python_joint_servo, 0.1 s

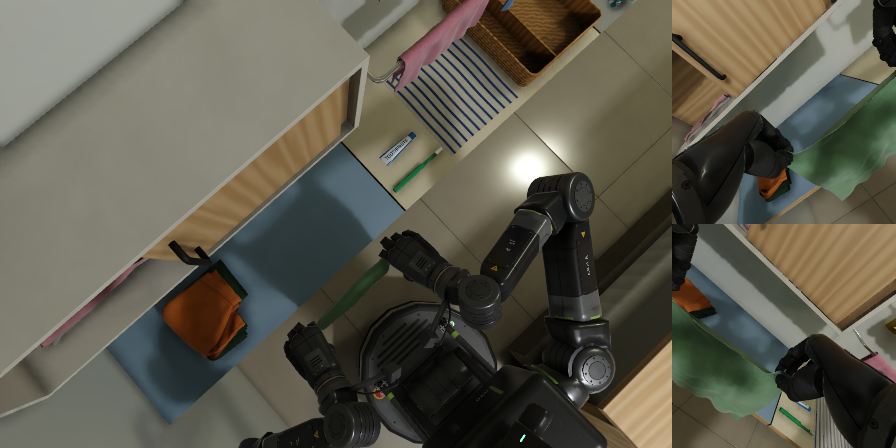R joints 108 37 -64 127 64 -100 72, 459 -89 273, 23 4 -97, 96 15 24, 0, tips 16 43 122, 21 56 125, 4 56 124, -13 52 122, -28 54 109. L joints 91 35 -43 129 56 -113 60, 460 130 274, 24 -3 -97, -96 13 -24, 0, tips 15 -40 123, 20 -51 126, 3 -45 124, -13 -47 121, -28 -49 109. Torso joints 186. Base. Camera 507 26 1179, 9 -8 -99, -67 -74 0
right.servo_j([1.884, 0.652, -1.119, 2.210, 1.113, -1.747, 1.265])
right.gripper.move(0.000)
right.move_thumb(0.016, 0.043, 0.122)
right.move_index(0.021, 0.056, 0.125)
right.move_middle(0.004, 0.056, 0.124)
right.move_ring(-0.013, 0.052, 0.122)
right.move_little(-0.028, 0.054, 0.109)
left.servo_j([1.586, 0.617, -0.751, 2.248, 0.985, -1.970, 1.055])
left.gripper.move(0.000)
left.move_thumb(0.015, -0.040, 0.123)
left.move_index(0.020, -0.051, 0.126)
left.move_middle(0.003, -0.045, 0.124)
left.move_ring(-0.013, -0.047, 0.121)
left.move_little(-0.028, -0.049, 0.109)
torso.move(0.186)
base.move(0.000, 0.000, 0.000)

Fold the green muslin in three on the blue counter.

right.servo_j([1.870, 0.657, -1.126, 2.220, 1.105, -1.742, 1.270])
right.move_thumb(0.016, 0.051, 0.119)
right.move_index(0.021, 0.049, 0.123)
right.move_middle(0.004, 0.055, 0.123)
left.servo_j([1.582, 0.630, -0.770, 2.256, 0.990, -1.956, 1.067])
left.move_thumb(0.019, -0.067, 0.110)
left.move_index(0.019, -0.032, 0.117)
left.move_middle(0.005, -0.039, 0.120)
